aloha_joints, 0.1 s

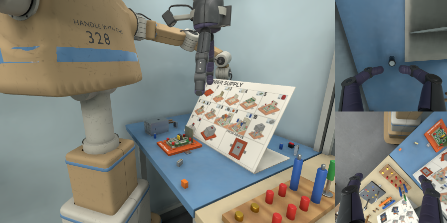R joints 124 7 -116 93 -67 33 85, 393 -114 309, 0 0 -100, 0 100 0, 126, tips 0 -74 146, 0 74 147. L joints 82 51 -118 60 -57 11 148, 399 516 53, 0 0 -100, -72 -70 0, 31, tips 0 24 130, 0 -23 131. Torso joints 639. Base. Camera 441 -481 350, -33 91 -27, 94 33 -3
[1.430, 0.893, -2.061, 1.051, -0.992, 0.200, 2.581, 0.24, 0.000, 0.024, 0.130, 0.000, -0.023, 0.131, 2.169, 0.117, -2.025, 1.624, -1.163, 0.569, 1.489, 1.00, 0.000, -0.074, 0.146, 0.000, 0.074, 0.147, 0.639, 0.000, 0.000, 0.000]

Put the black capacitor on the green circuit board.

[1.386, 0.871, -2.057, 1.012, -0.960, 0.205, 2.578, 0.25, 0.000, 0.024, 0.130, 0.000, -0.023, 0.131, 2.169, 0.116, -2.025, 1.624, -1.163, 0.569, 1.489, 1.00, 0.000, -0.074, 0.146, 0.000, 0.074, 0.147, 0.639, 0.000, 0.000, -0.001]
